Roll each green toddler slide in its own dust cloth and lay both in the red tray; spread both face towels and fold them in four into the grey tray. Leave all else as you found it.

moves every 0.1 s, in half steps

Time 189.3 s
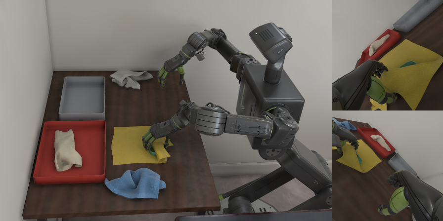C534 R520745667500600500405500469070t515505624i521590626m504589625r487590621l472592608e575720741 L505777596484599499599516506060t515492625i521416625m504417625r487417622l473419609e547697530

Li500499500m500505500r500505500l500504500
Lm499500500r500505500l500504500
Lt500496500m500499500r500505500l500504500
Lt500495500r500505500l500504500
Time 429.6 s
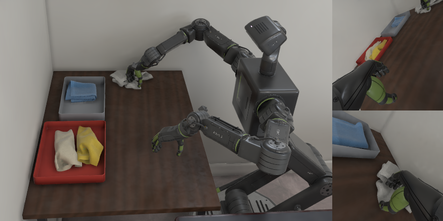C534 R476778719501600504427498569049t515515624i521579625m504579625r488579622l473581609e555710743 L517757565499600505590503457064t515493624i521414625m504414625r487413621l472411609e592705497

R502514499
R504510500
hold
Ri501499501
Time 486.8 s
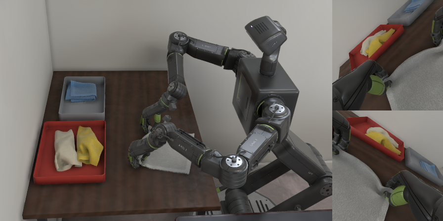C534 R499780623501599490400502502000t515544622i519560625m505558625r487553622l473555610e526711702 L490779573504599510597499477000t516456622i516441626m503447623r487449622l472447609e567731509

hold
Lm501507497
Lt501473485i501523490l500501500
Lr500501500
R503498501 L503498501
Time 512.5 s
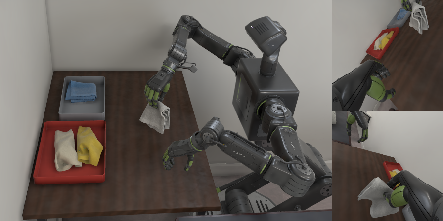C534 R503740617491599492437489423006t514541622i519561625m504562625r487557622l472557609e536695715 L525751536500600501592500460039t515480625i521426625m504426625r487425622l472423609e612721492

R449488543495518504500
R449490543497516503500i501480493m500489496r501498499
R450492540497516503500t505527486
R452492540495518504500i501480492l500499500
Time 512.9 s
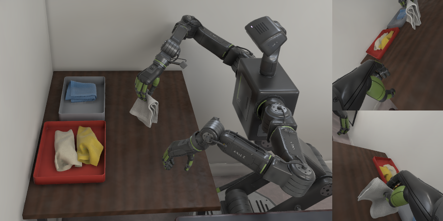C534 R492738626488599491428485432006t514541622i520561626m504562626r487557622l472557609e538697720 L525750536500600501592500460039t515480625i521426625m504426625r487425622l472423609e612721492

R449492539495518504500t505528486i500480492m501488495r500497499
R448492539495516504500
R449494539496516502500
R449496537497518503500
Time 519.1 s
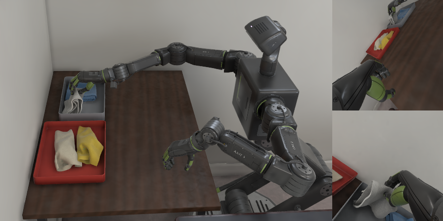C534 R414757657443582494418443491005t514542622i525560626m504563627r487555622l473554609e526724703 L525750536500600501592500460039t515480625i521426625m504426625r487425622l472423609e613721492

R524508504501498488500e504482514 Le498502501
R523510503501500488500
R520512506499500489500
R517510503500500491500
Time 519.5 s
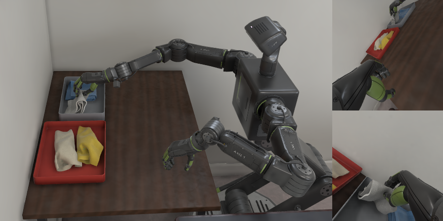C534 R418760658450586495414450490005t514542622i525560626m504563627r487554622l473554609e527721706 L525750536500600501592500460039t515480625i521426625m504426625r487425622l472423609e613721492

R512508503501500493500
Rt505529485
hold
hold
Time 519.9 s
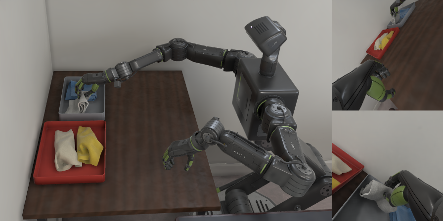C534 R420762658453588495412453490005t514542622i525560626m504563626r487554622l473554609e527721707 L525750536500600501592500460039t515480625i521426625m504426625r487425622l472423609e613721492

R508502503501500497500
R512504503501500493500
R518508505501500488500
R520512506500500487500
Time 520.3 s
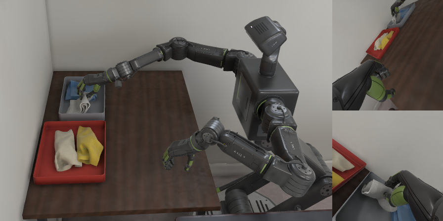C534 R423764659459591496409459489005t514541622i525560626m504562626r487554622l473554609e527720707 L525750536500600501592500460039t515480625i521426625m504426625r487425622l472423609e613721492

R521514508501500484500
R519516507501500484500
R518518505501500484500
R518520505501500484500
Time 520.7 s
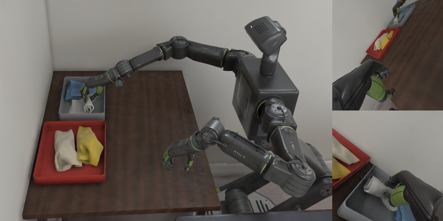C534 R427768660470595497405470489005t514541623i525559626m504562626r487554622l473554609e528719708 L525750536500600501592500460039t515480625i521426625m504426625r487425622l472423609e613721492

R513516505502500486500
R510510502502500490500
R505504502
hold
hold
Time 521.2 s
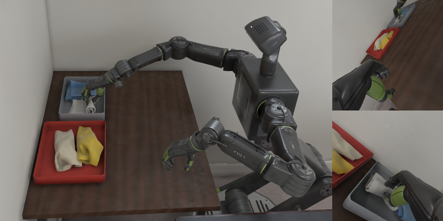C534 R429770660476597498404476489005t514541623i525559626m504562626r487554622l473554609e527719707 L525750536500600501592500460039t515480625i521426625m504426625r487425622l472423609e613721492

hold
R505502502499500498500
R510504502500500496500t505527487i495481493m501488495
R512504503501500493500t504524490i496484494m501489496
R511502504t504522490i497485494
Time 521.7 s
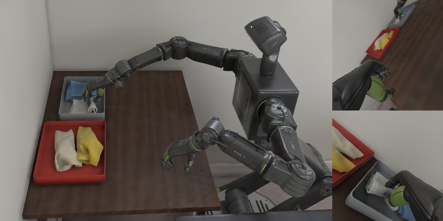C534 R430771660479598498403479489005t513540623i522559626m504562626r487554622l473554609e527719707 L525750536500600501592500460039t515480625i521426625m504426625r487425622l472423609e613721492

R508500503500500496500t504516494i499488496m501491497r500500499l500502500
R507498501499500494500t503503499i498496498m500495498r500504500l500506500
R507496501500500496500t502494501i499501499m500498499r500507500
R505496502500500496500t502491501i499504499m500501499r500509500l500509500
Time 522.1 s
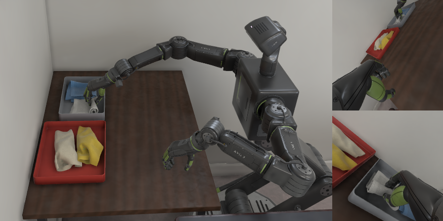C534 R432772660482598498402482489009t514537624i521560626m504562626r487558622l473559609e527718707 L525750536500600501592500460039t515480625i521426625m504426625r487425622l472423609e613721492

R503496503500500496500t501491501i499504500m500502499
R505496502500500496500t501492500i499505500m500504499r500505500l500506500
R503496503500500496500r500503500l500504500
R503496501500500496500t500497500i500503500m500503500r500503500l500504500
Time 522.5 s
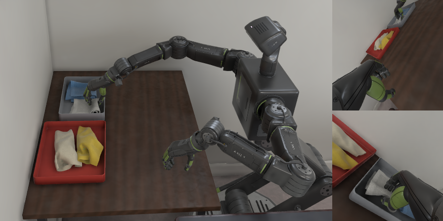C534 R433771661486599499402486489024t515526624i521565625m504565625r487565622l473567609e527718707 L525750536500600501592500460039t515480625i521426625m504426625r487425622l472423609e613721492

Rt499500500
R503496501501500497500
Rt500501500
hold
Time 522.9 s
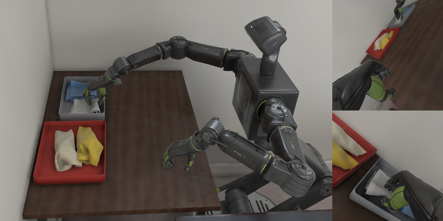C534 R433771661488599499401488489026t515526625i521567626m504567625r487567622l473570609e527718706 L525750536500600501592500460039t515480625i521426625m504426625r487425622l472423609e613721492

R501498502
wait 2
R503498501500500496500
R503496503500500491500
R506492504502500486500
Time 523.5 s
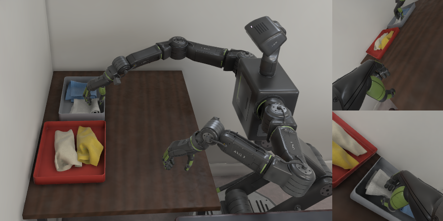C534 R433771661491600499401491489026t515526625i521567626m504567625r487567622l473570609e526718704 L525750536500600501592500460039t515480625i521426625m504426625r487425622l472423609e613721492

R508488503502500481500m500501500r500501500
R512484501502500481500
R514482502501500484500t500499500i500501500m500501500r500501500l500501500
R518478505501500488500m500501500
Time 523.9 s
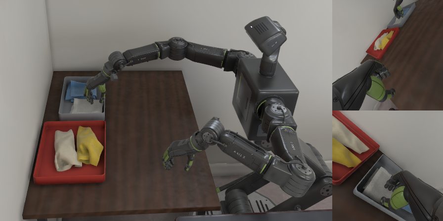C534 R436768661505600501401505489027t515526625i521567626m504568625r487568622l473570609e525716699 L525750536500600501592500460039t515480625i521426625m504426625r487425622l472423609e613721492

R522474505t500497500i500503500m500503500r500503500l500503500
R522470505
R519464507t500496500i500504500m500504500r500504500l500505500
R518460510499500503500
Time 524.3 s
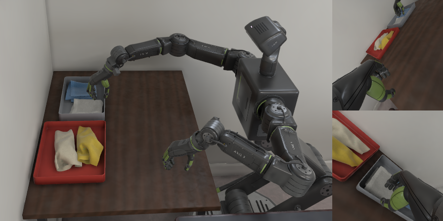C534 R440762662507600501401507489033t515523625i521571626m504571625r487571622l473573609e527712703 L525750536500600501592500460039t515480625i521426625m504426625r487425622l472423609e613721492

R515456513498500505500t500495500i500505500m500504500r501504500l500505500
R513452518499498507500m500503500
R511448519499500507500t500496500i500504500m500504500r500504500l500503500
R510456517499500507500
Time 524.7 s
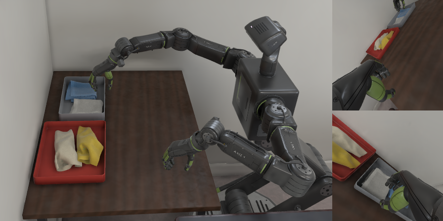C534 R442752665502600500401502489043t515518625i521576626m504575625r488576622l472578609e529708709 L525750536500600501592500460039t515480625i521426625m504426625r487425622l472423609e613721492

R507466515
R504482509
hold
hold
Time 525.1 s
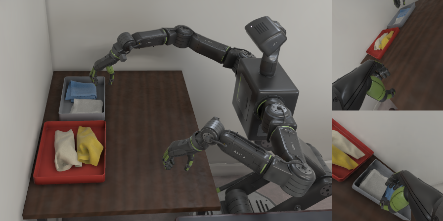C534 R443748666500600500401500488045t515517625i521577626m504577625r487577622l472579609e531706711 L525750536500600501592500460039t515480625i521426625m504426625r487425622l472423609e613721492

hold
R508494507500502500500t500498500i500502500m500502500r500502500l500502500 Lt500503500i500497500m500498500r500498500l500497500
R513490514500504500500t500495500i500505500m500505500r500505500l500505500 Lt500506500i500494500m500494500r500494500l500494500
R521486521500504500500t500494500i500506500m500506500r500506500l500505500 Lt500507500i500493500m500493500r500493500
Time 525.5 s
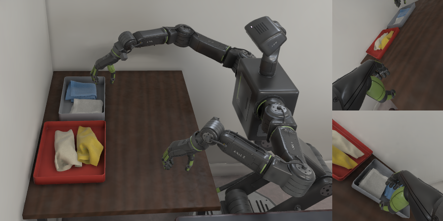C534 R444747668500600500400500490052t514514625i521580626m504581625r487581622l472583609e532705713 L525750536500600501592500460047t515484625i521422625m504422625r487421622l472419609e613721492

R526484528500506500500l500504500 Ll500496500
R528482531500506500500t501493500i500506500m500506500r500506500l500506500 Lt500507500i500493500m500494500r500494500l500494500
R529482529500506500500 Lt500505500i500496500
R529482529500506500500t500492500i500507500m500507500r500508500l500507498 Lt500508500i500492500m500492500r500492500l501495500
